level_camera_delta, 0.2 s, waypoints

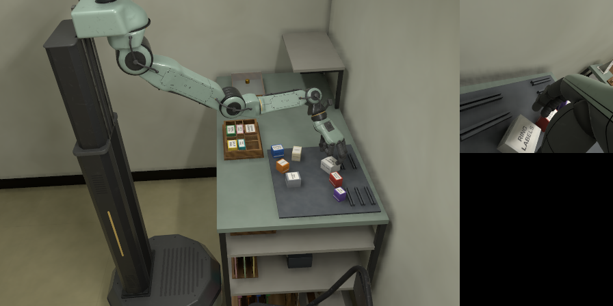R 370 1091 1375, 0 100 0, 55 1 -84, 81, tips 20 6 149, 31 106 150, 8 107 150, -13 48 80. Base. Camera 1178, -3 61 79, 100 5 0

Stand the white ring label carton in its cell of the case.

R503507499500502499501t500500500i500500500m500500500r500500500 B500500500
